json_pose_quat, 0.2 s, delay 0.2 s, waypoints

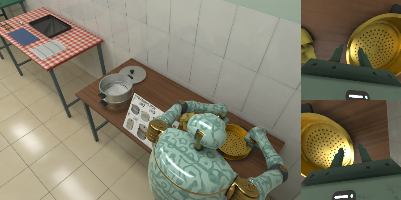R 593 -135 103, 21 -1 -98, -5 -100 0, 45. L 608 124 103, 20 -2 -98, -4 -100 1, 45. Base. Camera -488 -232 1462, 50 48 -72, 68 -73 -1
{"right": {"position": [0.593, -0.135, 0.103], "rotation": [0.002, 0.994, -0.026, 0.104], "gripper": 0.045}, "left": {"position": [0.608, 0.124, 0.103], "rotation": [0.007, 0.995, -0.021, 0.100], "gripper": 0.045}, "base": [0.000, 0.000, 0.000]}

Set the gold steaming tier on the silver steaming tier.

{"right": {"position": [0.593, -0.134, 0.101], "rotation": [0.002, 0.994, -0.026, 0.105]}, "left": {"position": [0.608, 0.125, 0.100], "rotation": [0.007, 0.995, -0.020, 0.101]}}
